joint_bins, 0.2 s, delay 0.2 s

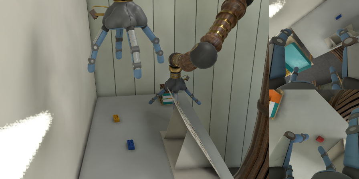R joints -40 66 131 128 136 77 8, 353 -404 91, 1 -1 -100, 37 93 0, 52, tips 0 -38 179, 143 0 160, 0 33 179, -146 0 157. L joints 32 98 -83 82 97 -98 141, 773 153 551, 0 0 -100, 0 -100 0, 195, tips 0 110 179, 110 0 179, 0 -110 179, -110 0 179. Torso joints 486. Camera 964 912 769, -25 -90 -37, -96 28 -5

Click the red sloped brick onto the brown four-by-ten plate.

121 127 132 125 132 126 123 61 128 130 128 128 128 128 128 128 128 128 128 127 128 128 128 128 128 128 128 255 128 128 128 128 128 128 128 128 128 128 128 128 127
